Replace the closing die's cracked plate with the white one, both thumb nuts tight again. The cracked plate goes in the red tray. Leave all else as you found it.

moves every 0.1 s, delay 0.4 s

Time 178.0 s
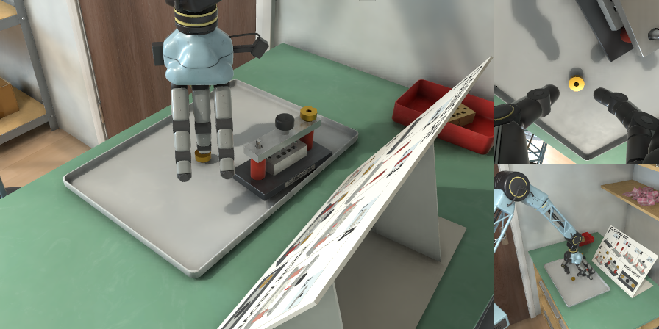C540 R481624418500600500509500400047t500464676i530625657m500534678r470625657e419465458

hold
R500506500t500504500m500496500
R500512500t500502500m500497500
R500516500t500506499i500497503m500490498r500496503
R500516500t500502500i500499500m500498500r500500501
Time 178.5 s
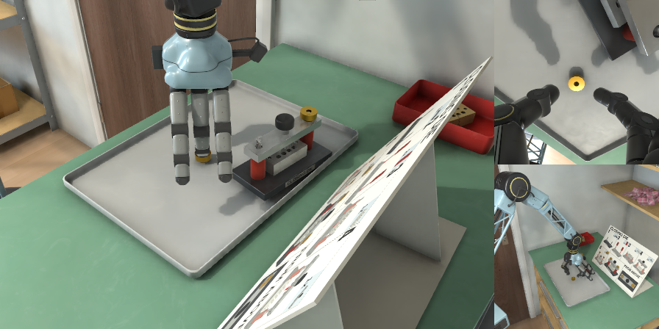C540 R481624418500600500509500400047t500464676i530625657m500534678r470625657e420466458

R500513500t500504499i500499501m500495499
R500508500t500501500i500501499m500502501r500502498
R500504500i500504496
Ri500503497
hold
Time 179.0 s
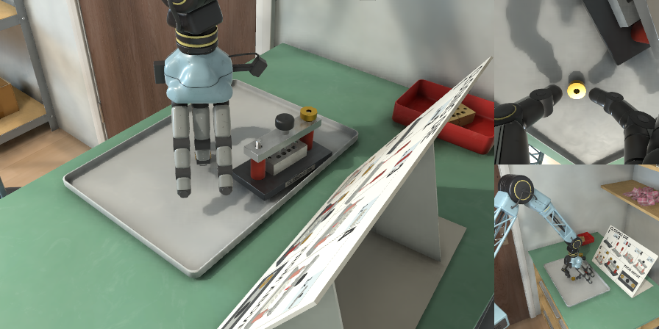C540 R481631418499600500509500400037t500468676i530623659m500528677r470623658e423470457

Ri500504497
Rt500501500i500503497m500498500
Rt500504500i500502498m500495500
R500499500
Rt500504500m500495500
Rt500504500m500495500
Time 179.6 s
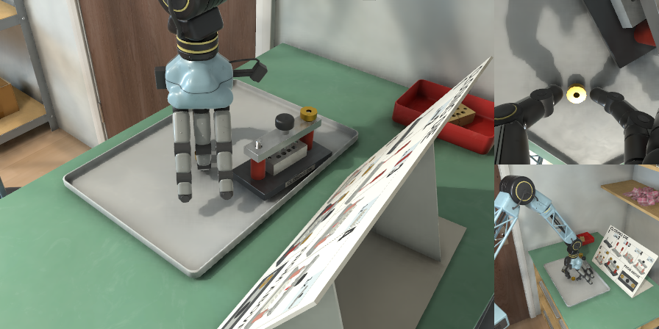C540 R481632418500600500509500400037t500469675i530622659m500529678r470624657e424471456

R500500500500499500500t500504500m500495500
Rt500504501m500495500
Rt500504501m500501500
Rt500503499i500498502m500492497r500499501
R499499500t500508497i500493506m500484494r500497503
